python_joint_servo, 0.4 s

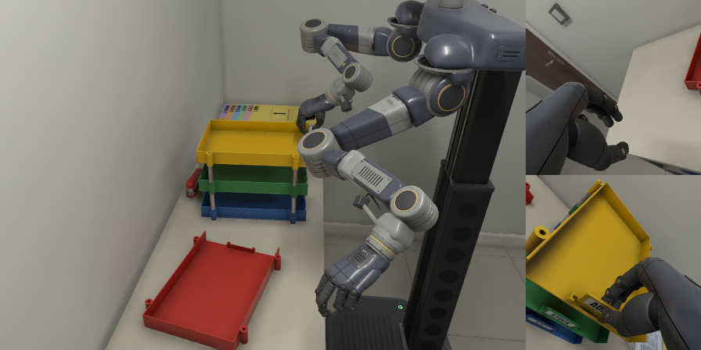R joints 17 87 -107 128 41 -104 107, 366 -76 263, 9 -20 -98, 100 0 9, 0, tips 15 38 124, 24 52 126, 7 53 125, -10 42 56, -22 42 51. L joints 19 61 92 101 -14 -88 -84, 304 599 221, 14 10 -99, -81 -57 -17, 28, tips 15 -25 125, 24 -68 126, 7 -69 125, -10 -41 66, -22 -39 60. Torso joints 753. Base. Camera 384 1202 868, 9 -85 -52, -99 -10 0
right.servo_j([0.304, 1.510, -1.859, 2.227, 0.721, -1.824, 1.872])
right.gripper.move(0.000)
right.move_thumb(0.015, 0.038, 0.124)
right.move_index(0.024, 0.052, 0.126)
right.move_middle(0.007, 0.053, 0.125)
right.move_ring(-0.010, 0.042, 0.056)
right.move_little(-0.022, 0.042, 0.051)
left.servo_j([0.324, 1.065, 1.612, 1.770, -0.250, -1.543, -1.463])
left.gripper.move(0.028)
left.move_thumb(0.015, -0.025, 0.125)
left.move_index(0.024, -0.068, 0.126)
left.move_middle(0.007, -0.069, 0.125)
left.move_ring(-0.010, -0.041, 0.066)
left.move_little(-0.022, -0.039, 0.060)
torso.move(0.753)
base.move(0.000, 0.000, 0.000)

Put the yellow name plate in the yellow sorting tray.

right.servo_j([0.306, 1.495, -1.886, 2.214, 0.695, -1.808, 1.875])
right.move_thumb(0.017, 0.049, 0.120)
right.move_index(0.022, 0.046, 0.124)
right.move_middle(0.006, 0.047, 0.123)
right.move_little(-0.021, 0.042, 0.051)
left.servo_j([0.324, 1.065, 1.612, 1.769, -0.250, -1.542, -1.463])
left.gripper.move(0.027)
left.move_thumb(0.015, -0.026, 0.124)
left.move_little(-0.021, -0.039, 0.060)
